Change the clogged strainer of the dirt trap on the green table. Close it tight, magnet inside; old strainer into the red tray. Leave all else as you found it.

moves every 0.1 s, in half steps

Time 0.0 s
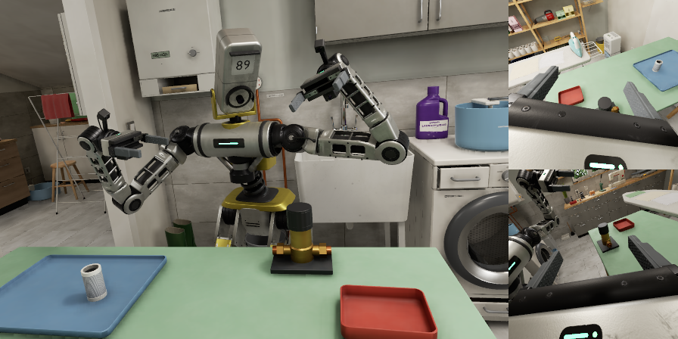C516 R428541480592513463462506408110e379596538 L532516453456529415423536552110e596561500

hold
R500496500 L500496500
R500484500e500484500 L500484500e500484500
R500470500e501470501 L500470500e500470500
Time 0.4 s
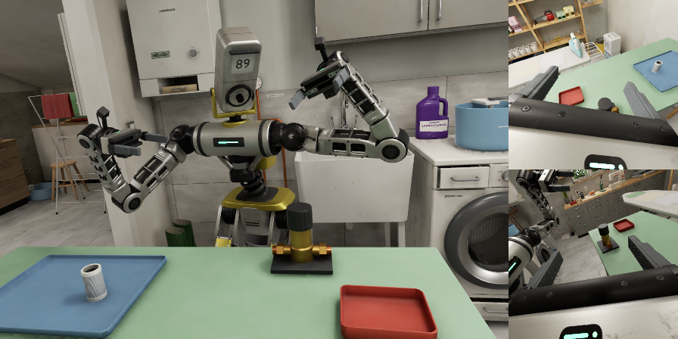C516 R428539480592513463462506408110e379594537 L532514453456529415423536552110e596559500

R500456500e500456500 L500458500e500458500
R500448500e497450497 L500448500e501448501
R500446500e496448496 L500444500e501444501
R500454500e499454499 L500452500e501452501
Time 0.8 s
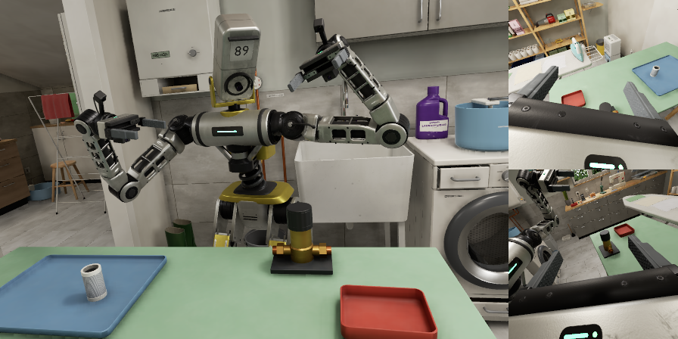C516 R428528480592513463462506408110e378584537 L532503453456529415423536552110e597548500

R500458500e500458500 L500460500e500460500
R500458500e500460500 L500460500e500460500
R500460500e500460500 L500460500e500460500
R500462500e501462501 L500460500e500462500
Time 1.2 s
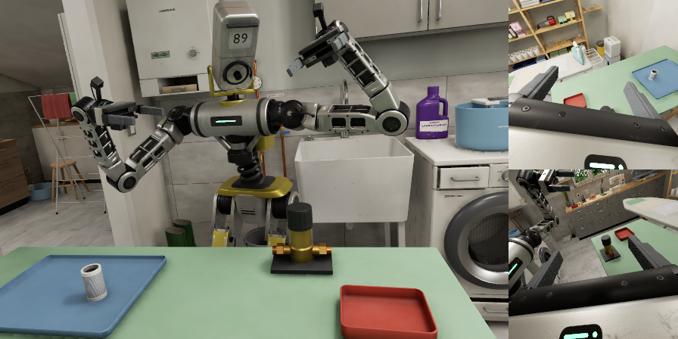C516 R428519480592513463462506408110e378575537 L532494453456529415423536552110e597539500

R500462500e501460501 L500460500e499462499
R500462500e501462501 L500464500e499464499
R500470500e503468506 L500472500e497474497
R500486500 L500486500
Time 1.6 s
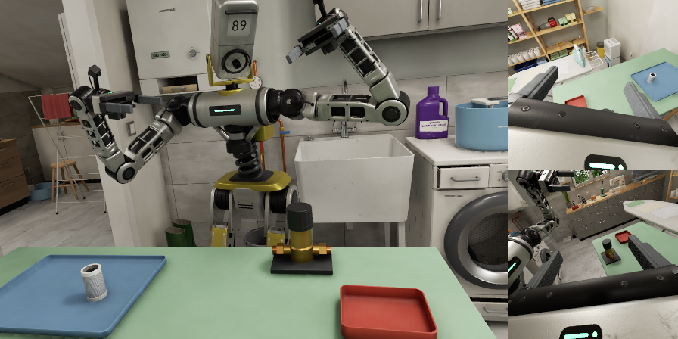C516 R428512480592513463462506408110e379567537 L532487453456529415423536552110e596532500

hold
hold
hold
hold
hold
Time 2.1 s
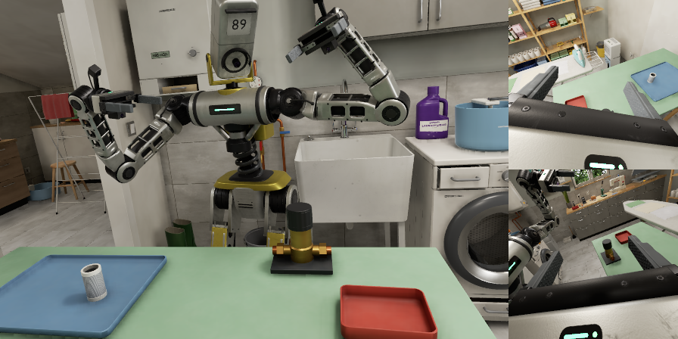C516 R428512480592513463462506408110e379567538 L532488453456529415423536552110e596532500

B501500504
B504500514
B508500526
R501500499 L501500499 B511500538
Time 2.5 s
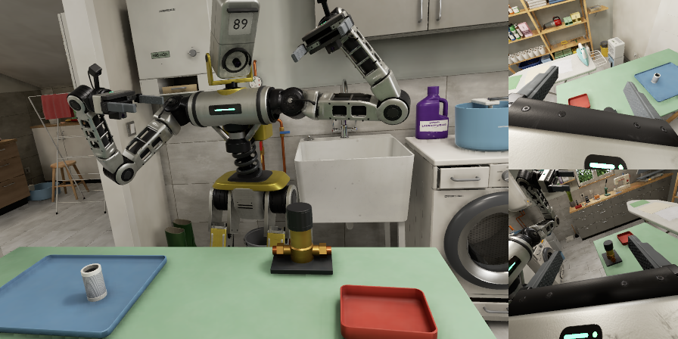C516 R432512475594513468467506406110e379567532 L537487454461529413420536548110e598532502

B514501548
R503500500 B517501557
L503500500 B520501564
B521501571
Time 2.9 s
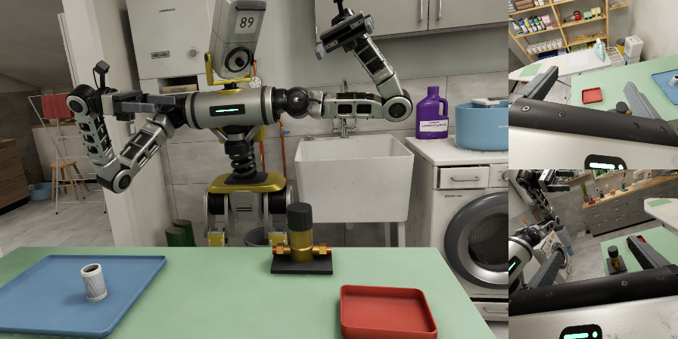C516 R446512460598513485484506401110e384567509 L554487458476529407413536534110e605532515

B522502576
L501500501 B523502579
B524502580
R501500499 B524501579
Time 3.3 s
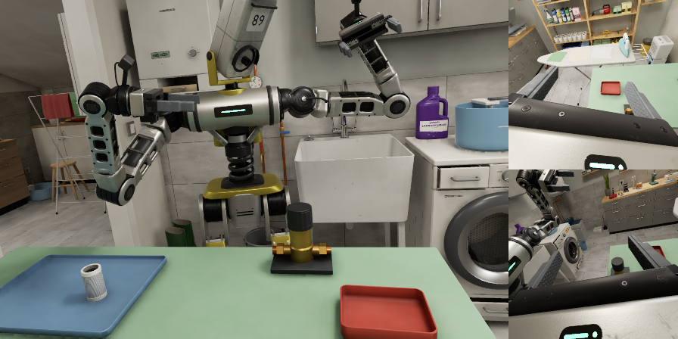C516 R469512445599513509508506401110e397567478 L574487468499529404407536512110e610532535

B523501576
R500498500 B521502572
B519502566
B517501558
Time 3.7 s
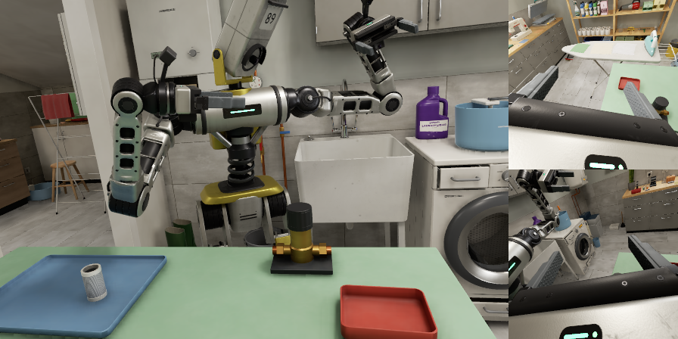C516 R493512436595513529528506404110e415567453 L590488480518529406407536493110e611532554

B514500549
R497500500 B511500539
L499500499 B508500528
B505500516
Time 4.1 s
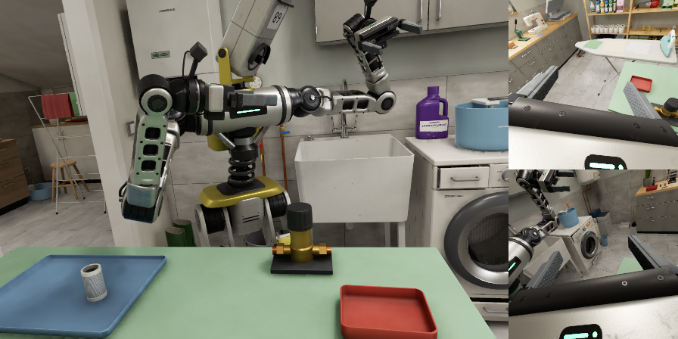C516 R504512433591513539538506408110e428567441 L597487488528529409408536483110e610532565

R497500500
hold
hold
hold
hold
